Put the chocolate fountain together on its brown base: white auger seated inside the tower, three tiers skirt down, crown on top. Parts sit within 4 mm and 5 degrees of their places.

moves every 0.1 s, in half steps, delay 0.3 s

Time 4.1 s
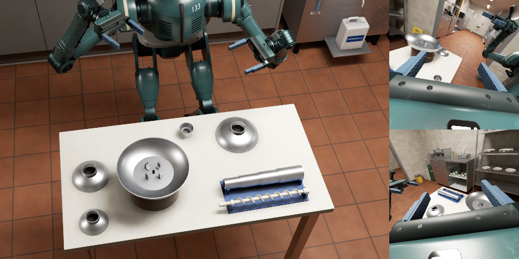C553 R460820585574507433435487425110e384883621 L556851596412506453452485587110e605911662

hold
R500496500 L500496500
R500486500e500486500 L500486500e500486500
R500474500e500474500 L500474500e500472502
R500460500e500462500 L500462500e500460500
R500452500e498450500 L500452500e503454496
R500448500e496444499 L500446500e503450494
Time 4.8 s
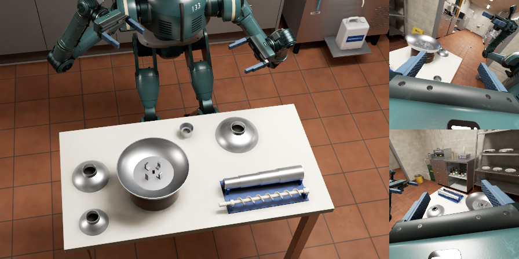C553 R460817585574507433435487425110e384880621 L556848596412506453452486587110e605908661

R500452500e498452500 L500452500e502454498
R500454500e500454500 L500456500e500456500
R500456500e500458500 L500458500e500458500
R500458500e500458500 L500458500e500458500
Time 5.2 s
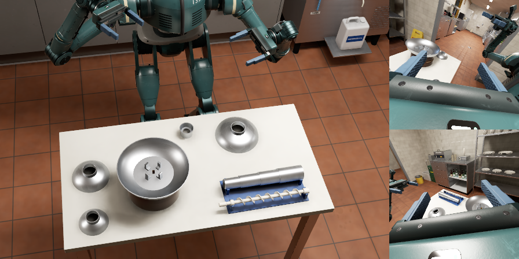C553 R460807585574507433435487425110e384869620 L556837596412506453452486587110e605898660

R500460500e500460500 L500458500e500458500
R500460500e500460500 L500458500e500458500
R500462500e502462500 L500462500e498460502
R500458500e502460500 L500460500e500460502
